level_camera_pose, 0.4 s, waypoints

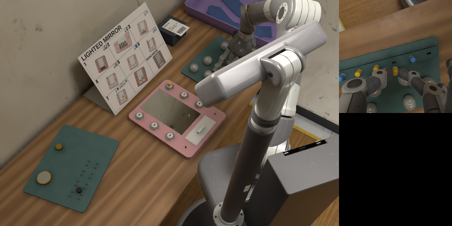R 297 1188 1109, -6 100 -3, -83 -6 -55, 7, tips 0 -17 175, 30 107 170, 0 14 178, -30 104 173. Base. Camera 1270, 0 81 58, 100 0 0
R574797527494600497417494445007t500500500i500500500m500500500r500500500 B500500500

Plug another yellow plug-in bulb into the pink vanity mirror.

R563786521494600497416494445000t500516493i500493505m500477489r500504498
